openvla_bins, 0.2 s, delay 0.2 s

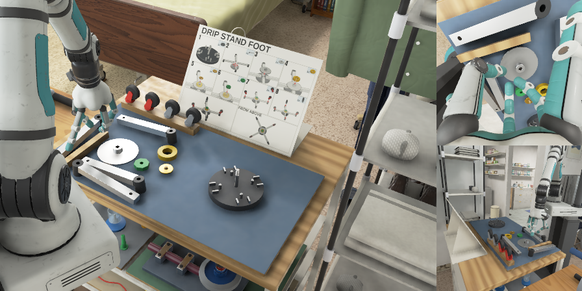R -335 -56 1317, -2 72 69, 98 14 -11, 21, tips 0 -21 142, 111 -36 131, 10 14 143, -10 14 143, -111 -36 131. Base. Camera 908, 5 -78 -62

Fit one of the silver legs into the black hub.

113 125 145 127 144 140 53 128 116 135 132 127 124 136 139 134 120 139 134 124 127 124 128 128 128
